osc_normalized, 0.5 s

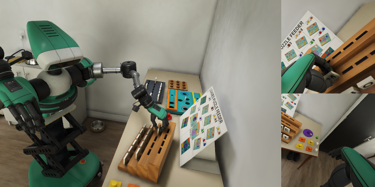R 438 -348 366, 0 0 -100, 100 0 0, 96, tips 15 -12 123, 21 106 124, 4 106 125, -13 107 122, -28 104 102. L 687 145 120, 7 11 -99, -98 -18 -9, 11, tips 14 -34 124, 24 -59 126, 6 -60 125, -10 -43 56, -22 -42 51. Base. Camera 972 -601 755, -42 77 -48, 86 51 7

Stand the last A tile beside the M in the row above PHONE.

[0.000, 0.000, 0.000, 0.000, 0.000, 0.000, -1.00, 0.000, 0.000, 0.000, 0.000, 0.000, 0.000, 0.000, 0.000, 0.000, 0.000, 0.000, 0.000, 0.000, 0.000, 0.000, -0.059, 0.135, 0.247, 0.000, 0.000, 0.000, 0.57, -0.001, 0.034, 0.000, 0.000, -0.026, 0.000, 0.000, -0.030, 0.000, 0.001, 0.019, 0.044, 0.004, 0.019, 0.036, 0.000, 0.000, 0.000]
